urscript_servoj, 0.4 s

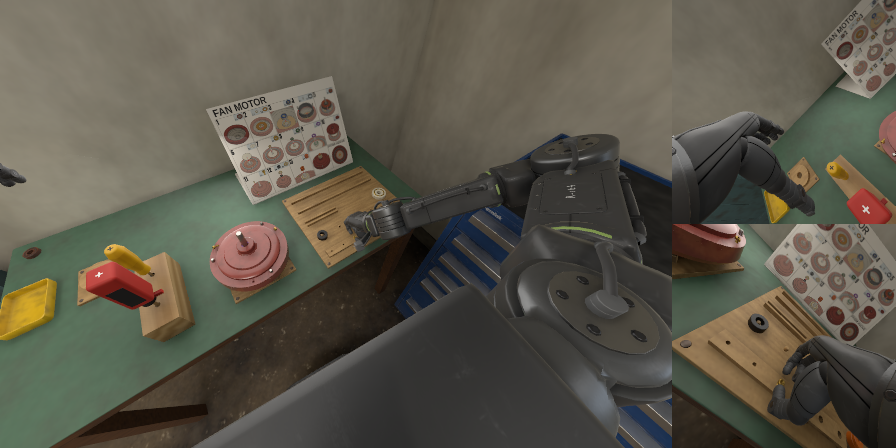R joints 83 70 -121 128 20 -49 83, 421 -251 11, 0 0 -100, 99 11 0, 9, tips 15 24 90, 15 54 92, 6 36 62, -8 34 55, -18 33 50. L joints 147 61 -129 114 91 -67 49, 502 270 348, 0 0 -100, -100 0 0, 81, tips 13 10 103, 18 -89 104, 3 -90 105, -11 -90 102, -24 -88 86. Torso joints 713. Base. Camera 119 -34 567, 53 -27 -80, -46 -89 0
servoj([1.4464, 1.2302, -2.1171, 2.2284, 0.3500, -0.8637, 1.4492]) # right
rq_move(228) # right
set_thumb([0.015, 0.024, 0.090]) # right
set_index([0.015, 0.054, 0.092]) # right
set_middle([0.006, 0.036, 0.062]) # right
set_ring([-0.008, 0.034, 0.055]) # right
set_little([-0.018, 0.033, 0.050]) # right
servoj([2.5652, 1.0609, -2.2437, 1.9837, 1.5821, -1.1715, 0.8633]) # left
rq_move(0) # left
set_thumb([0.013, 0.010, 0.103]) # left
set_index([0.018, -0.089, 0.104]) # left
set_middle([0.003, -0.090, 0.105]) # left
set_ring([-0.011, -0.090, 0.102]) # left
set_little([-0.024, -0.088, 0.086]) # left
set_torso([0.713])
set_base([0.000, 0.000, 0.0000])

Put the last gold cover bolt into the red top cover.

servoj([1.4438, 1.2302, -2.1171, 2.2264, 0.3478, -0.8617, 1.4498]) # right
rq_move(251) # right
set_thumb([0.014, 0.029, 0.090]) # right
set_index([0.015, 0.049, 0.092]) # right
set_middle([0.006, 0.037, 0.062]) # right
set_base([0.000, 0.000, 0.0001])
